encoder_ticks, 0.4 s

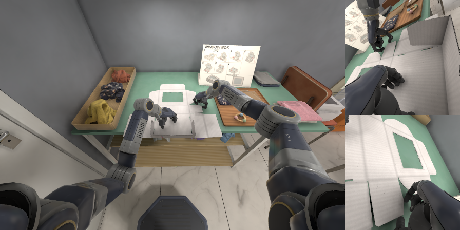R joints 21 77 -92 33 100 -50 -41, 701 -193 4, 0 -14 -99, 71 70 -10, 20, tips 15 23 106, 17 70 107, 6 45 65, -10 42 57, -22 42 52. L joints -6 33 -8 81 28 -84 -36, 539 23 16, 1 0 -100, -57 82 -1, 67, tips 15 -6 124, 21 -87 125, 4 -88 125, -13 -87 122, -28 -90 109. Torso joints 507. Base. Head 0 49. Camera 111 -1 586, 66 0 -75, 0 -100 0
2291,2927,1003,2423,3189,1484,1577,20,15,23,106,17,70,107,6,45,65,-10,42,57,-22,42,52,1979,2422,1952,2971,2364,1098,1634,67,15,-6,124,21,-87,125,4,-88,125,-13,-87,122,-28,-90,109,507,0,0,2048,2049,2601

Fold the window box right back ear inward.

2217,3007,868,2461,3071,1446,1753,4,17,27,105,17,66,106,6,45,65,-10,42,57,-22,42,52,1980,2417,1952,2964,2365,1103,1631,68,15,-7,124,21,-87,125,4,-93,127,-13,-87,122,-28,-90,109,506,0,0,2048,2048,2602
